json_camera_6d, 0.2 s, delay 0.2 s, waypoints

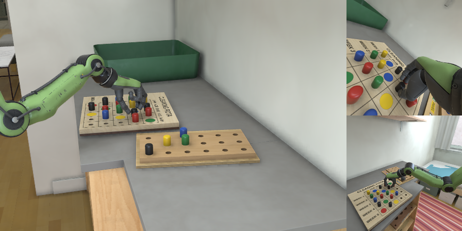R -133 -26 1338, 20 87 46, 81 -41 43, 25, tips 14 26 124, 25 66 126, 7 67 125, -10 42 57. Base. Camera 1299, -1 -94 -35
{"arm": {"position": [-0.133, -0.026, 1.338], "rotation": [-0.556, -0.284, 0.781, 0.807, -0.409, 0.426], "gripper": 0.025, "thumb": [0.014, 0.026, 0.124], "index": [0.025, 0.066, 0.126], "middle": [0.007, 0.067, 0.125], "ring": [-0.010, 0.042, 0.057]}, "base": [0.000, 0.000, 0.000]}

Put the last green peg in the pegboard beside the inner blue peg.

{"arm": {"position": [-0.093, -0.037, 1.281], "rotation": [-0.416, -0.315, 0.853, 0.884, -0.362, 0.297], "gripper": 0.031, "thumb": [0.014, 0.024, 0.124], "index": [0.024, 0.070, 0.126], "middle": [0.007, 0.070, 0.125], "ring": [-0.010, 0.041, 0.065]}, "base": [0.000, 0.000, -0.001]}
